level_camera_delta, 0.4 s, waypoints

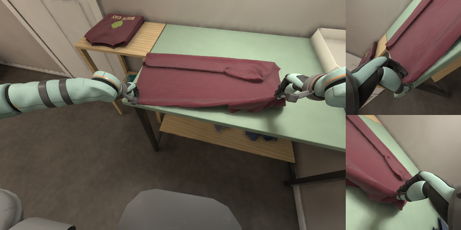R 345 371 304, 2 99 12, 15 -12 98, 0, tips 12 33 106, 19 42 105, 3 43 105. L -177 462 371, 1 100 0, -15 0 -99, 24, tips 13 -20 104, 18 -55 105, 3 -58 105. Base. Camera 478, -3 85 53, 100 3 0

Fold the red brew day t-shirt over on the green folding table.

R500500500t506536480i496477487m501489494 L500500500500500500488t500494500i500507500m500506500 B500500500
